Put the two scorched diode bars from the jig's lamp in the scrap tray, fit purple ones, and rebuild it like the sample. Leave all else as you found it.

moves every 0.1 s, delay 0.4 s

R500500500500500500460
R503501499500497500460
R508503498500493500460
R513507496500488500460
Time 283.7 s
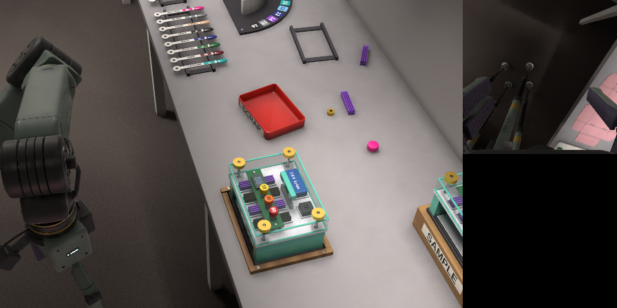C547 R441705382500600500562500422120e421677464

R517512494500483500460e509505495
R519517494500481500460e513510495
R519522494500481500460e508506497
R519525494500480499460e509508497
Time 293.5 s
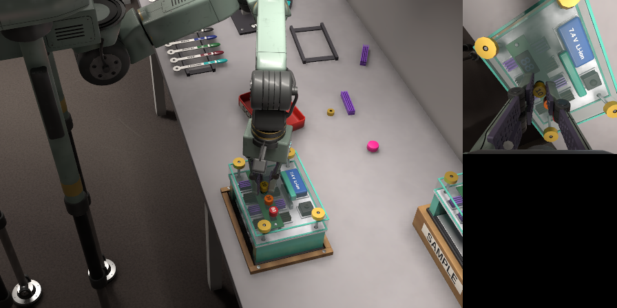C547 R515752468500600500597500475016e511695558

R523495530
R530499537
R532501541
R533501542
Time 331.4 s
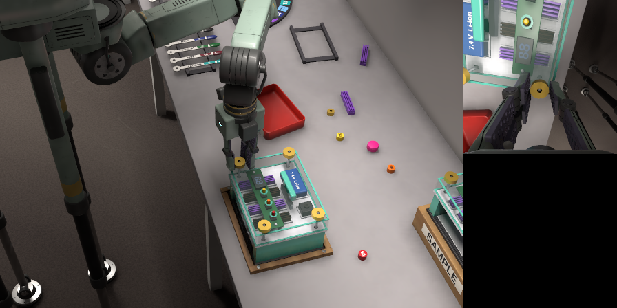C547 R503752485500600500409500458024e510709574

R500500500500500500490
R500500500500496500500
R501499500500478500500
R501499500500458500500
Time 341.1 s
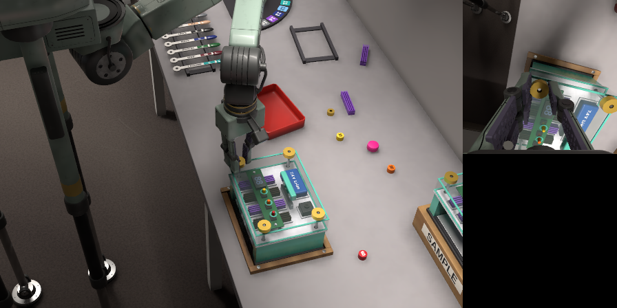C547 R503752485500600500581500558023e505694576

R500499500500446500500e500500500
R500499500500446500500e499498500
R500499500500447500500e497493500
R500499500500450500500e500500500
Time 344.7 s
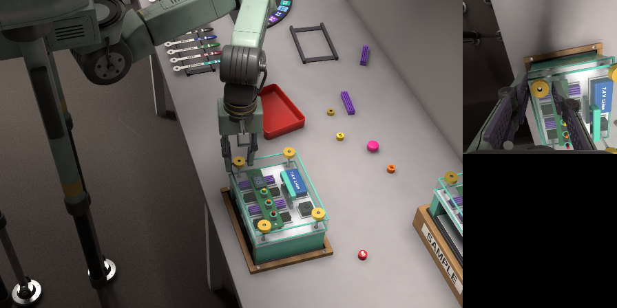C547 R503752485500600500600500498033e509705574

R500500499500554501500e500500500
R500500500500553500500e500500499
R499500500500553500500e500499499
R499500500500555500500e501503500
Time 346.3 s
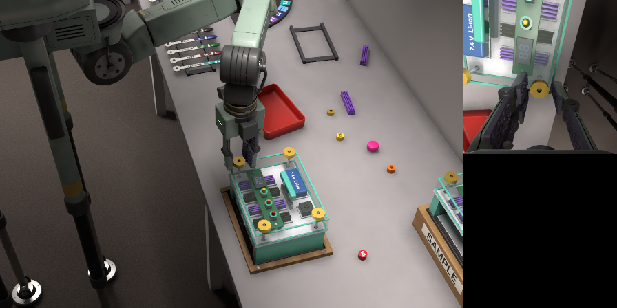C547 R503752485500600500409500459033e510707574

hold
hold
hold
R499500500500500500490
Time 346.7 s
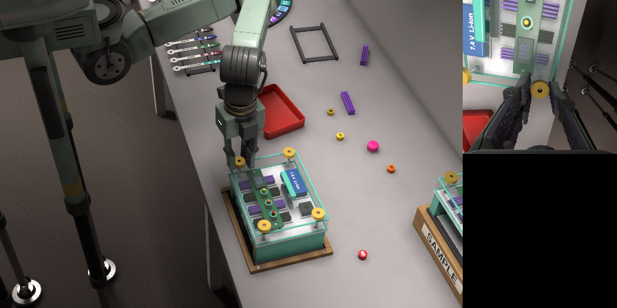C547 R503752485500600500409500458025e510706574

R499500500500488500500
R499499500500465500500
R499499500500450500500
R499499500500444500500
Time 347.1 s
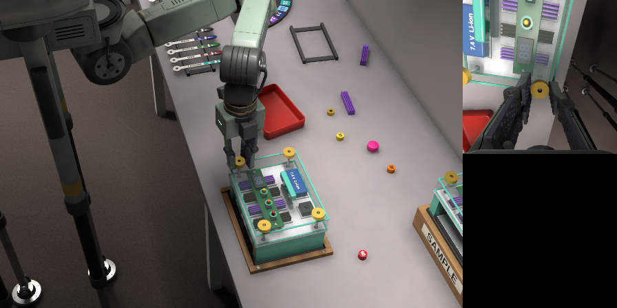C547 R503752485500600500409500459024e510706574

R500499499500444500500
R500499499500443500500
R500499499500443500500e496490501
R500499499500443500500e498495501
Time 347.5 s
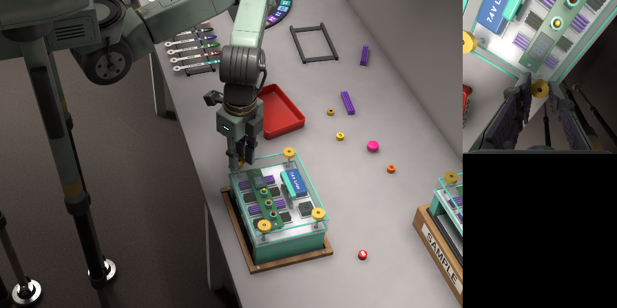C547 R503752485500600500442500418023e508702575

R500499499499443500500e500501500
R500499499499444500500e498496501
R500499499500444500500e501502500
R500499499500444500500e500499500
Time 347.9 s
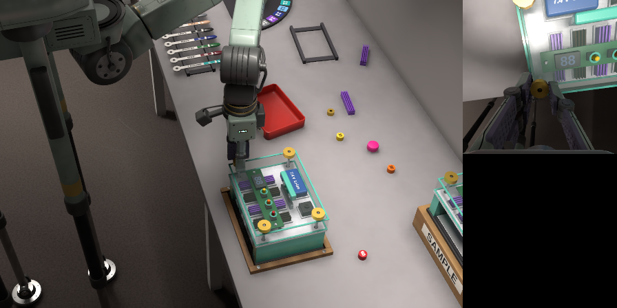C547 R503752485500600500522500402023e505694575

R500499499500443500500e501502500
R500499499500445500500e499497501
R501499500500443500500e500501501
R500499500500443499500e501503501
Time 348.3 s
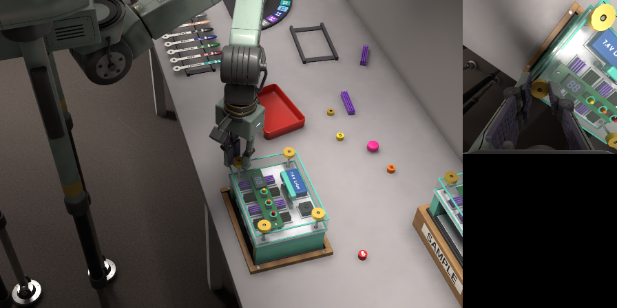C547 R503752485500600500587500450023e505694575

R500499500500444499500e501503500
R500499500500444500500e500500500
R500499500500444500500e500500500
R500499500500445500500e499498500
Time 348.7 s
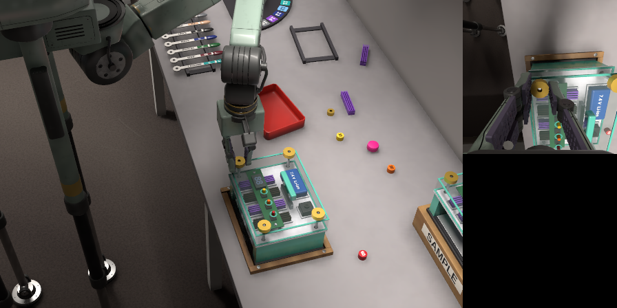C547 R503752485499600500595500531023e505693575

R500499500500444500500e499498500
R500499500500444500500e499497500
R500498500500443500500e499498501
R500499500500443500500e499498499
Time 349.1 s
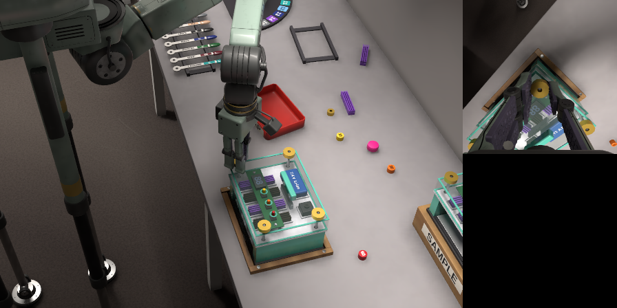C547 R503752485500600500542500591023e505694576

R500500500501443500500e501501499
R499500500501444500500
R499499500500456500500
R499498500500479500500
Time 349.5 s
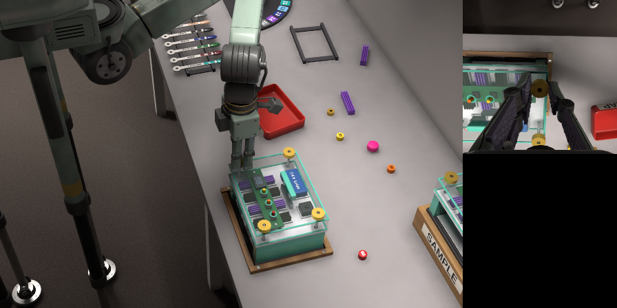C547 R503751485500600500461500592023e505693576

R500498500
hold
hold
hold
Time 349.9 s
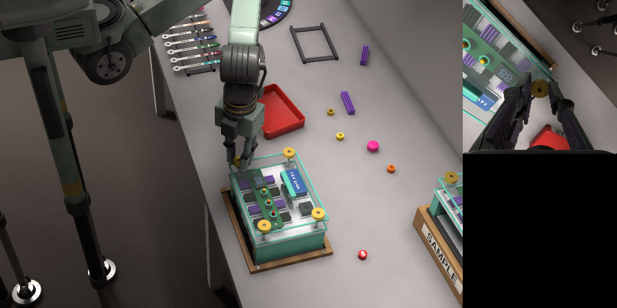C547 R502751485500600500411500546023e503689575

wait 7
R500494500500504500500
R501487500500510500500
R503482503500515500500e501504503
R508481507500518500500e501507506
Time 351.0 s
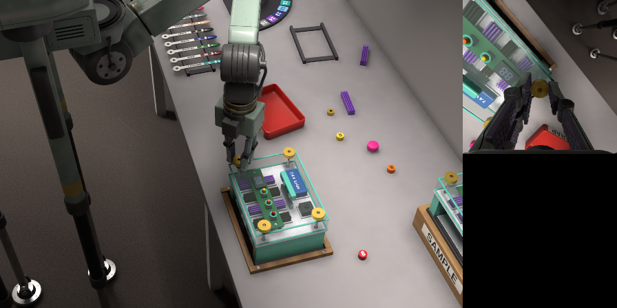C547 R503751485500600500411500545023e503689575

R519488514500519500500e499511512
R529495522500520500500e498517517
R536499528500519500500
R539500530500519500500
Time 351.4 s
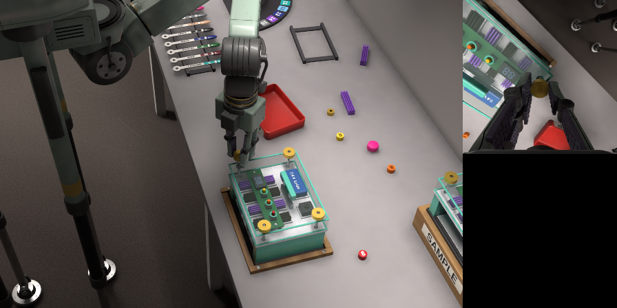C547 R503746486500600500417500556023e503689576

R542502532501520499500
R542506531501520499500e493509516
R538514529500519499500e491505515
R536522528500519499500e494511513
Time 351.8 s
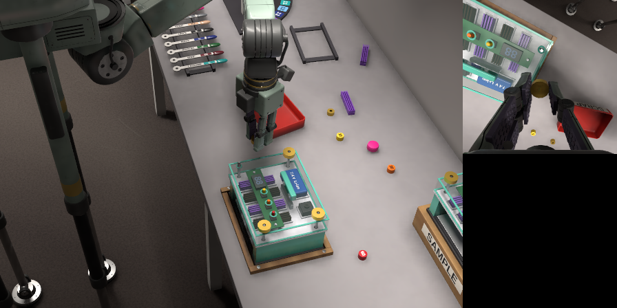C547 R514742494500600499437500577023e502696583

R534530527500520499500
R532535524500520499500
R529538521500519499500
R526539520500520499500
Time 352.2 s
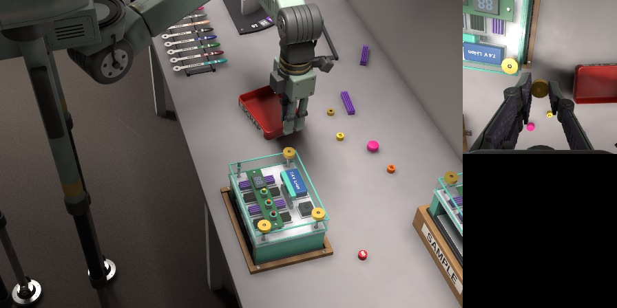C547 R532745507499600500461500592023e499701590

R519537515500520499500
R513535509500520499500
R506528503501520500500
R502522501500519500500
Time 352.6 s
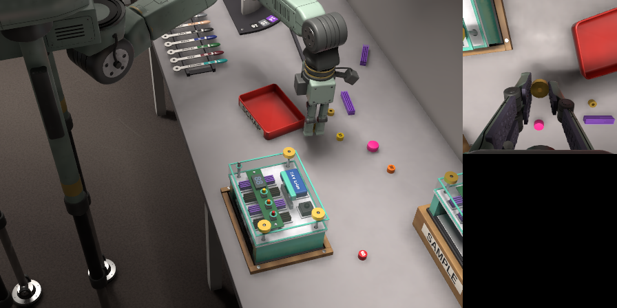C547 R546760518500600499489500599023e498711594

R500515500500516500500
R499509500500512499513
R500504499500507499500
R500501500500503500500
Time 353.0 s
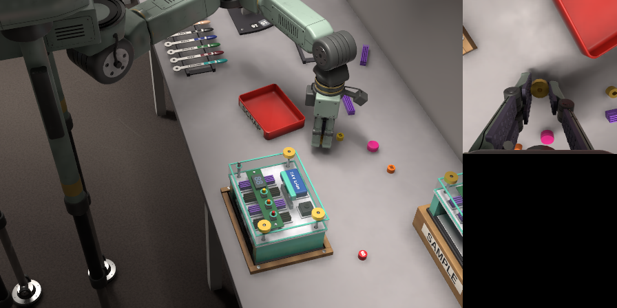C547 R552774523500600500519500598023e499719596

R500500500
hold
hold
R500492500500504500500
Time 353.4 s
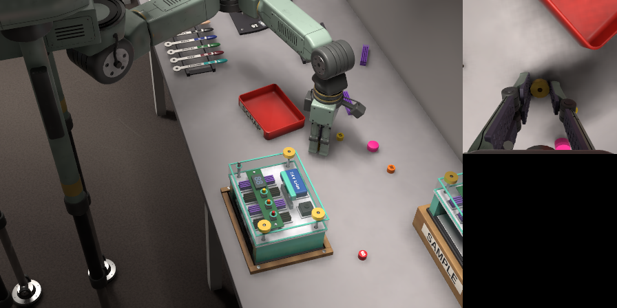C547 R552779523500600500536500593031e499721596

R499482499500510500500
R498468497500515500497
R495456493500518500500
R489453485500519500500e504480491
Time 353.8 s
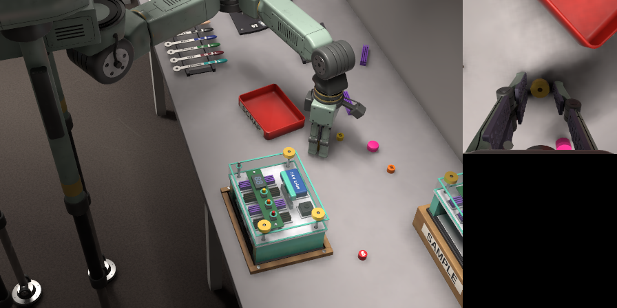C547 R552779523500600500538500593036e499721596

R483455477500519500500e504473488
R478458470500519501500e504465484
R475463466500520501500e506470480
R471473461500520500500
